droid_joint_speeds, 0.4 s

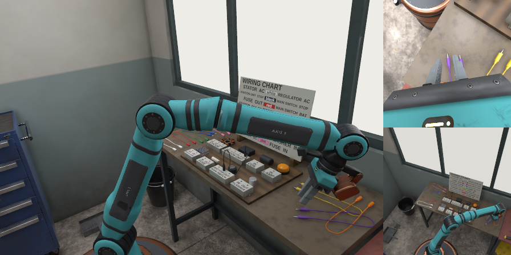R joints 77 22 83 1 104 1, 224 -683 85, -10 46 -88, 98 21 0, 26. Base. Camera -547 -692 658, 83 40 -39, 40 -91 -10

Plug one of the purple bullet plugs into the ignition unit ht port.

[0.01, 0.04, -0.01, 0.02, 0.05, 0.05, 0.77, 0.000, 0.000, 0.000]
